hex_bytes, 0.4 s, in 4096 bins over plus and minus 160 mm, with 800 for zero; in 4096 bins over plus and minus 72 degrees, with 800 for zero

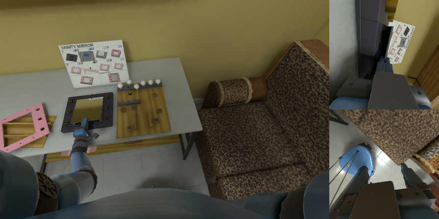R 511 767 -92, 0 100 0, 90 0 -44, 94. L -494 834 457, -16 10 98, -2 -99 10, 4. Base. Camera 884, 0 84 54, 100 0 0

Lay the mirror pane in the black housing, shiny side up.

8008008008008008000008087DF7D37FA80A7FDFFF8028017FE
